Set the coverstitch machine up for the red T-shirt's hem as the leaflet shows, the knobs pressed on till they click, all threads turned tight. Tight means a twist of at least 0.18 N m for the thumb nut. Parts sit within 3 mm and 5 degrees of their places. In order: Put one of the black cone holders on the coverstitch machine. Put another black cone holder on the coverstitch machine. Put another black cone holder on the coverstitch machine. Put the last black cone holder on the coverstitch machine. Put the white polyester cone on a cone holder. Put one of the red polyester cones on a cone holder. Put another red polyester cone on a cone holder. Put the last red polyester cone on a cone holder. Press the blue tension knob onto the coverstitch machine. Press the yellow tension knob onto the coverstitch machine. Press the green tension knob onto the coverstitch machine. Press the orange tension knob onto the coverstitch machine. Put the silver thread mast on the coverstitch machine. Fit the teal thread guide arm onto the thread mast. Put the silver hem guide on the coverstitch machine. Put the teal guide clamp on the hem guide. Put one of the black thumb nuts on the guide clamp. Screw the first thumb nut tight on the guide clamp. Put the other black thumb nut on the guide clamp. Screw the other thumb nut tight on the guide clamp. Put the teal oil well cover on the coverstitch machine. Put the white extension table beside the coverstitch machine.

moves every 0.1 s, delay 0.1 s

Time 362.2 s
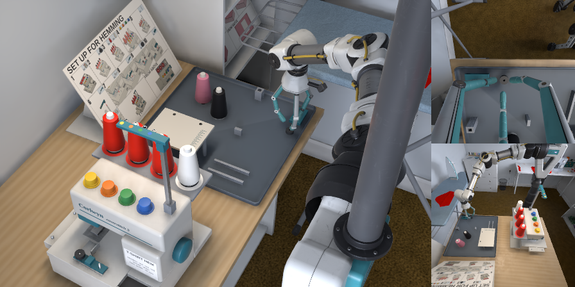C547 R559858613500600500416500447034t500476700i520512700m479512700e589737537

R500498498
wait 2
R500506497
R500515496t500504500i498498500m503499500
R500521495t500506500i496497500m505498500
R499522495t500506500i496497500m504498500e478518499
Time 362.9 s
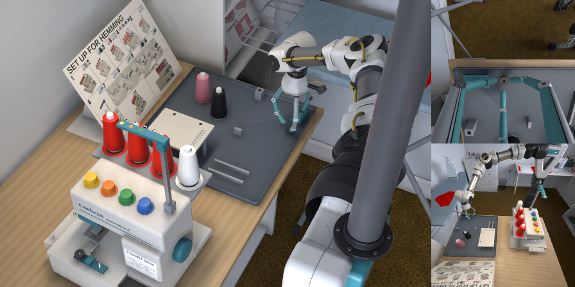C547 R559863612500600500415499447026t500481700i518510700m483510700e587740538

R500514496501500499500t500506500i496498500m504497500
Rt500506500i496498500m504497500
Rt500502499i498499499m502499499
Rt500506498i491494497m508496497
Rt500511495i484491494m514492494
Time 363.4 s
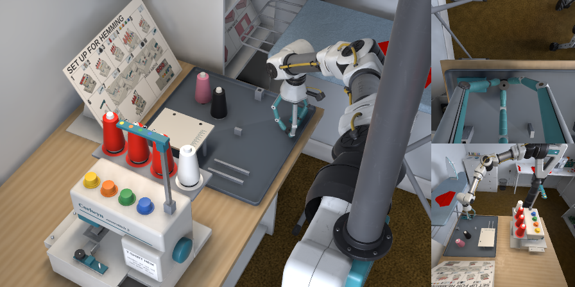C547 R559866612500600500415500447021t500485700i516509699m485509699e584741538

Rt500514495i481489493m518491493
hold
Rt500512496
R500493498
R500483498
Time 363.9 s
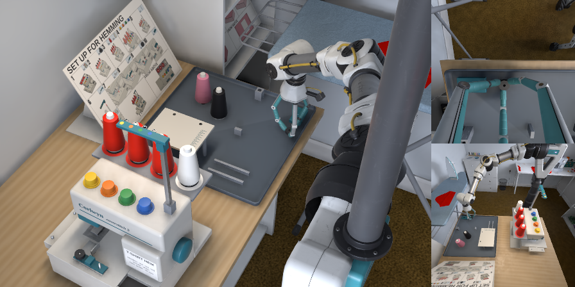C547 R559866612500600500416500447019t500487699i516509699m486508699e584741538

R500473498
R501467498
R501471498
R501480498
R500490498t500511496m517493494
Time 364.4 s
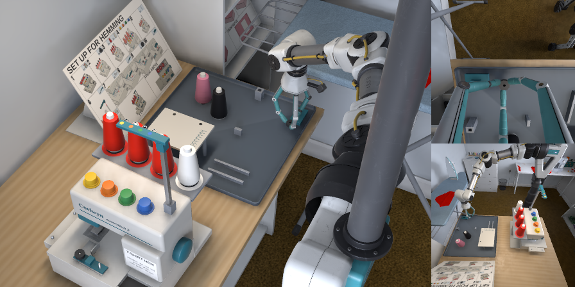C547 R559856612500600500416501447019t500487699i516509699m486508699e590735538

hold
hold
hold
B500503500
B498510500
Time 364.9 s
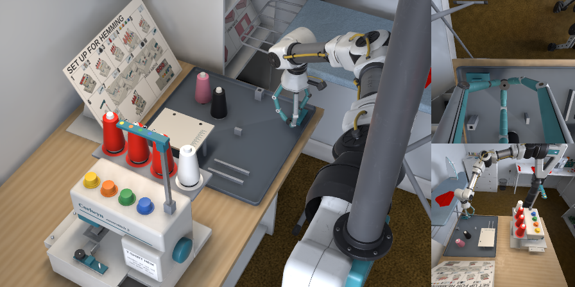C547 R559856612500600500415500447019t500487698i516509699m487509699e590735537

B496521500
B494533501
B492544501
B490553501
R499494493 B489560501
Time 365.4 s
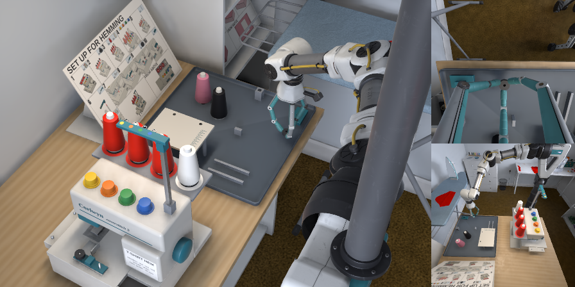C547 R553856596500600500416500446019t500487698i516509699m487509699e586734520

R501496494 B488565501
B488567501
R501498497 B487568501
B488567501
B488565501
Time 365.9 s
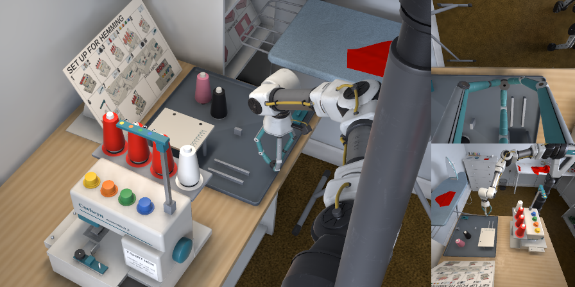C547 R541855561500600500416501446019t500487698i516509699m487509699e575734487

B489561501
R501500500t500510497i480490492 B490555501
B491546501
R501501501 B493536501
B495525501
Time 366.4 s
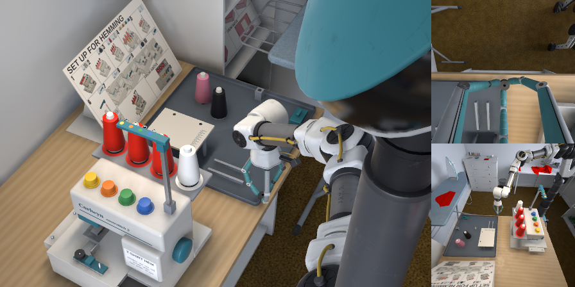C547 R532855534501600501416501446019t500487699i516509699m486509699e564736462

B498514500
hold
hold
hold
hold
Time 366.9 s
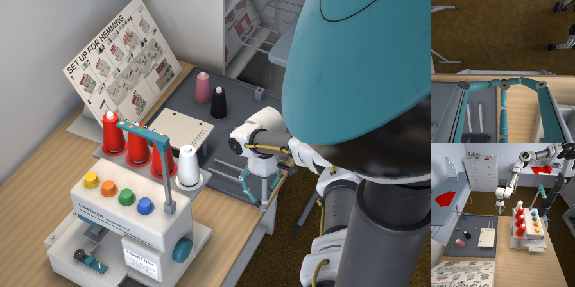C547 R532857533500600500416500446019t500487699i516509699m486509699e562736459

hold
hold
hold
hold
hold
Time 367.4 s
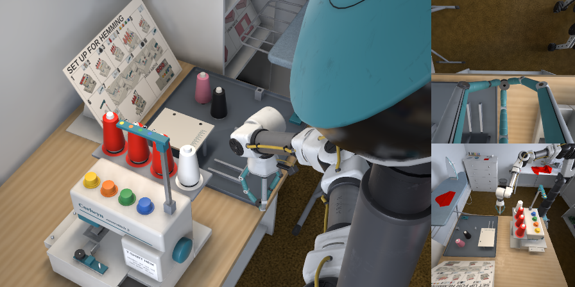C547 R531856533500600500416501446019t500487699i516509699m486509699e564735458

hold
R498491490500499500500t501509497m517493494
R494483482500498500500
R489472468500495500500
R484465457500491500500
R479460448500488500500
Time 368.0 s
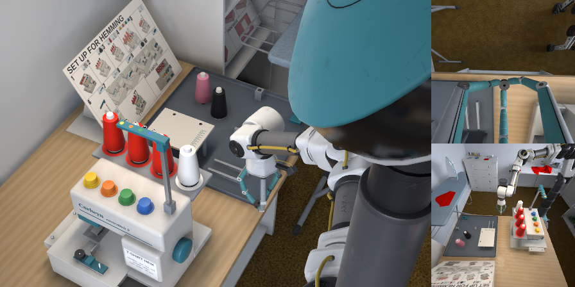C547 R529851527501600500418501443019t500487699i516509699m486509699e572729457

R476458443500486500500
R475458441500484500500
R474459441500483500500
R473459441499483501500
R472460441499482500500i479489491m517494494
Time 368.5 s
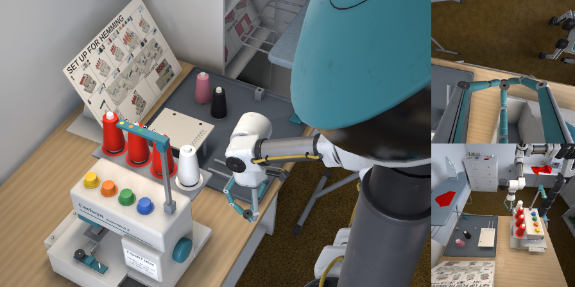C547 R518834503501600501433501426019t500487699i516509699m487509699e585721452

R470460442499482500500
R469461442499481500500
R467462443499481500500
R466463444499481500500
R463464445500480500500
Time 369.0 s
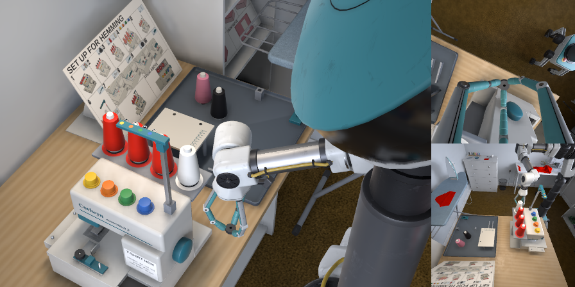C547 R507820483500600501452501413019t500487699i515509699m486509699e588718450

R460466446500480500500
R454468449499480500500
R450471453499480500500
R443476460499480500500
R438482466500480500500e446516519
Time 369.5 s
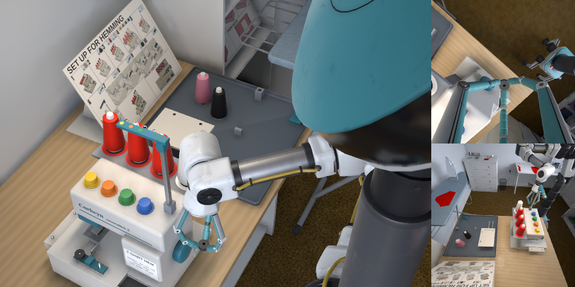C547 R489808463500600501477501403019t500487699i515509699m486509699e577722455

R433491477500481500500e436514518
R429499488500481500500e433514515
R429509499500481500500
R431517508500482500500
R435525516500482501500
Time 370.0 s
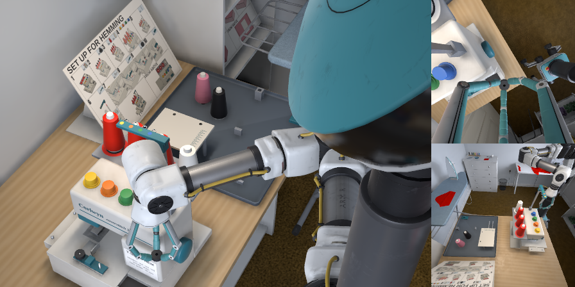C547 R462806457501600500504500400019t500487699i515509699m486509699e550729461

R439530522500483501500
R444536526501484501500
R449541528501485501500
R456546528501486501500
R464548527501487501500e457518489
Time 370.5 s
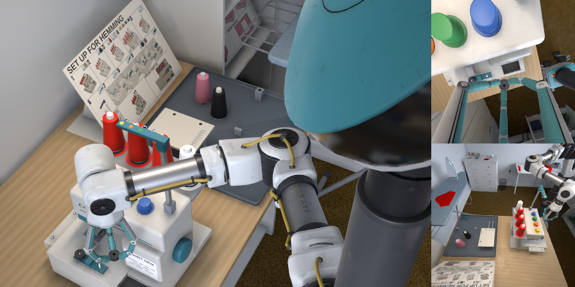C547 R436822468500600500529500404019t500487699i515509699m486509699e527737459

R476544520501491501500e469517490
R487535512
R495521505
R499510501
hold
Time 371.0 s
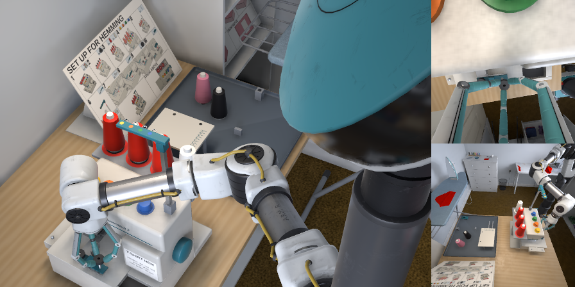C547 R430835473500600500536500407019t500487699i515509699m486509699e519742457

hold
hold
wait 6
R501499500
hold
hold
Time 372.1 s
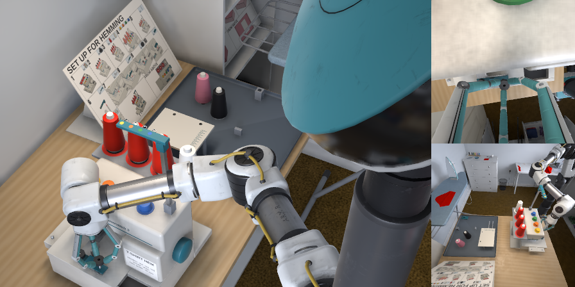C547 R430836474500600500536501407019t500487699i515509699m486509699e519742456

hold
hold
R500499501
R499499502
R499501502
R499502501
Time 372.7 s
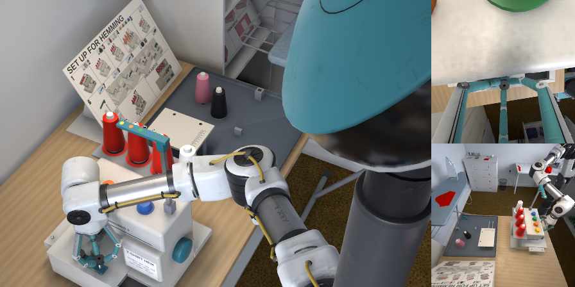C547 R430836475500600500536500407019t500487699i515509699m486509699e518743456

R499504499
R500505499
R500506498
R501505499
R501503498
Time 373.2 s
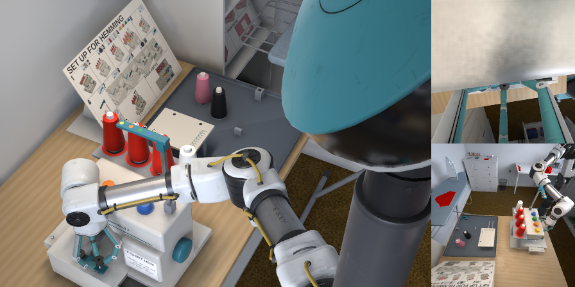C547 R429838475500600500536501407019t500487699i515509699m487509699e518744456

R501502498
hold
hold
R501501499t501509498i479491492
R500501499
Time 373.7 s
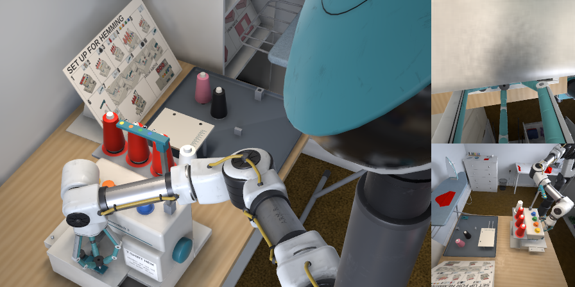C547 R429839475499600501536501407019t500486699i515509699m487509698e517744456

hold
R500501497
R501501497
R502501496
R503501497
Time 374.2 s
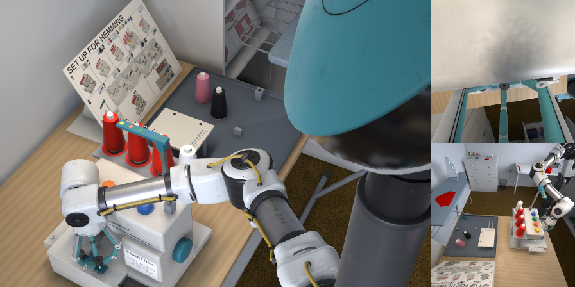C547 R429839475499600501536501407019t500486699i516509699m487509698e517744456

R504501498
R504501499
R503501501
R501499502
hold
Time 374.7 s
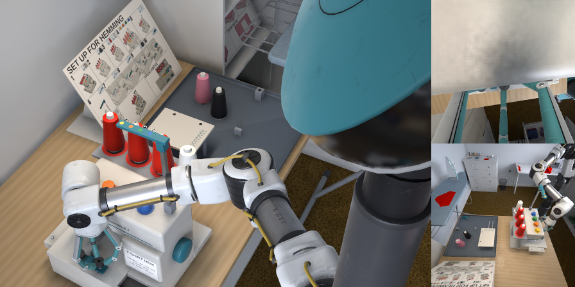C547 R429839475499600500536500407019t500487699i515510699m486510699e518744456

R499499500
hold
R499498498
R500498498
R501498498
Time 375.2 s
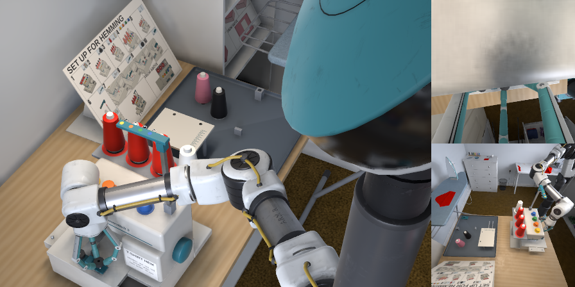C547 R429839475500600500536500407019t500487699i515510699m486510699e517744456

R502499499
hold
hold
hold
R501502499
R501504499501503500500
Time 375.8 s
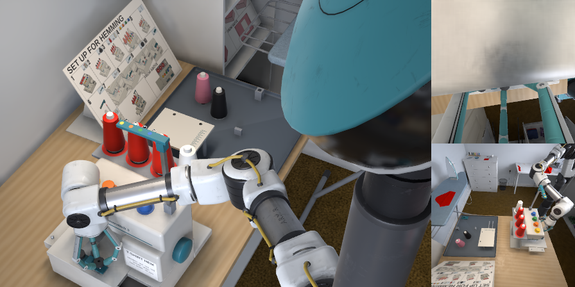C547 R429840475500600500536500407019t500487699i515510699m486510699e518744456

R501504499501517500500
R501502499500531500500
R501499500500530500500t501508497i480488492
R501499500500520500500
hold
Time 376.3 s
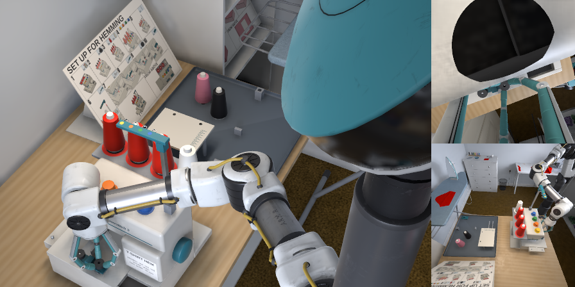C547 R429841475500600500508501400019t500487699i515509699m486511699e517746455

hold
hold
hold
R500492497504500495500t500504499i489495497m509496498
R500487496506500492500t500499500i500500501m500500501
R500492497503499496500i501500500m500501500
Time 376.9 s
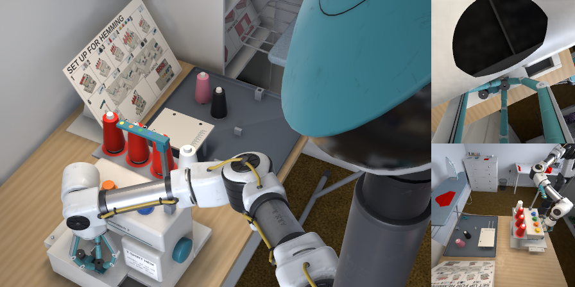C547 R429840475502600502505502400020t500487699i516510699m485511699e515746455

R501499499499499502500t500499500i502500500m500501499
R502499499499499501500t500498500i502501499m499501499
R501493497503499496500t500497500i498499500m498498500e490495498
R499490495504494493500t500504499i494496499m506494499
R499491496503488494500t500507498i491495497m510492497
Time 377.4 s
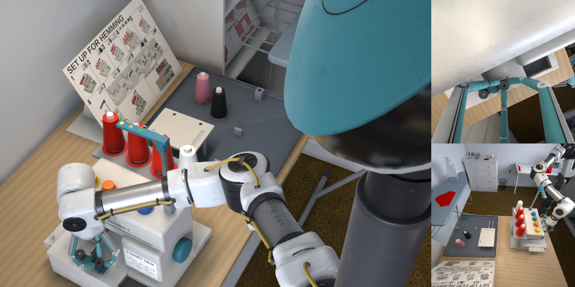C547 R430838475506600505507504400023t500484699i516509699m483511699e514744455

R500495497500483497500t500507498i492495497m509494497
R501497498499480498500t500495502i503502502m497501502
R501499498499479498500
R500499499498477498500
R500499499497466498500
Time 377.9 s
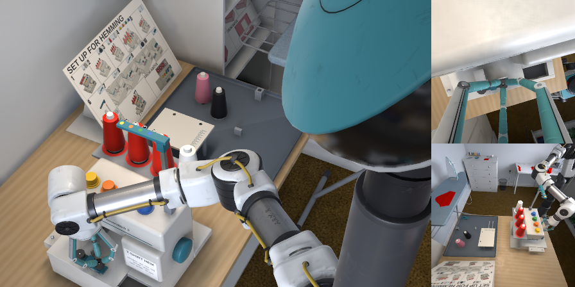C547 R430837474509599507530504405018t500484700i513508699m487507700e512743454

R500498499496453497500t500501500i499499500m501500500
R501498499495443496500
R501498498495439496500e498494501
R501498498494438496500
R501499498495440496500
